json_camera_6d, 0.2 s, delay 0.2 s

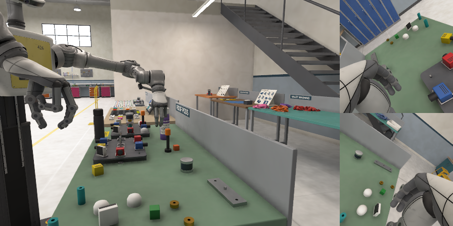R -266 20 492, 2 99 15, 100 -3 7, 28, tips 15 29 134, 25 73 136, 7 72 135, -11 43 71. L -61 43 1043, -3 98 22, -26 -22 94, 46, tips 13 -19 134, 26 -81 136, 7 -82 135, -11 -44 71. Base. Camera 349, -1 -99 -15
{"right": {"position": [-0.266, 0.020, 0.492], "rotation": [-0.077, -0.149, 0.986, 0.997, -0.029, 0.073], "gripper": 0.028, "thumb": [0.015, 0.029, 0.134], "index": [0.025, 0.073, 0.136], "middle": [0.007, 0.072, 0.135], "ring": [-0.011, 0.043, 0.071]}, "left": {"position": [-0.061, 0.043, 1.043], "rotation": [-0.965, 0.033, -0.261, -0.262, -0.219, 0.940], "gripper": 0.046, "thumb": [0.013, -0.019, 0.134], "index": [0.026, -0.081, 0.136], "middle": [0.007, -0.082, 0.135], "ring": [-0.011, -0.044, 0.071]}, "base": [0.000, 0.000, 0.000]}

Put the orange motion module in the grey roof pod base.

{"right": {"position": [-0.266, 0.020, 0.492], "rotation": [-0.077, -0.149, 0.986, 0.997, -0.028, 0.073], "gripper": 0.028, "thumb": [0.015, 0.028, 0.134], "index": [0.024, 0.073, 0.136], "middle": [0.007, 0.073, 0.135], "ring": [-0.011, 0.043, 0.071]}, "left": {"position": [0.016, 0.048, 1.069], "rotation": [-0.954, 0.036, -0.296, -0.293, -0.296, 0.909], "gripper": 0.046, "thumb": [0.013, -0.019, 0.134], "index": [0.026, -0.081, 0.136], "middle": [0.007, -0.082, 0.135], "ring": [-0.011, -0.044, 0.071]}, "base": [0.000, 0.000, 0.000]}
